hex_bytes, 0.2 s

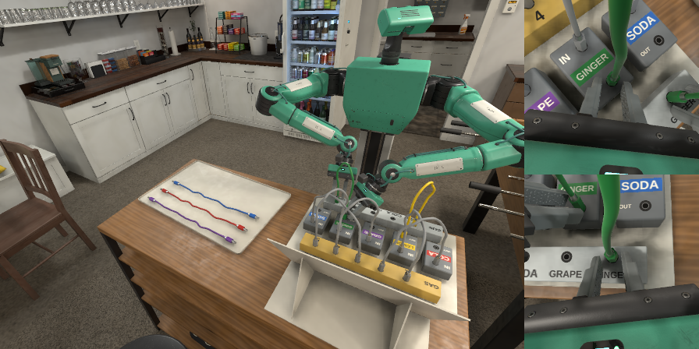R 271 701 829, -22 79 -58, -94 0 35, 27. L 288 700 725, -59 80 -12, -18 2 98, 27. Base. Camera 775, -3 57 82, 100 5 0

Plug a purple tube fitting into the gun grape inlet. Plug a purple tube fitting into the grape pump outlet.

80B80269B800800800C2380A80469A800800800C23800800800
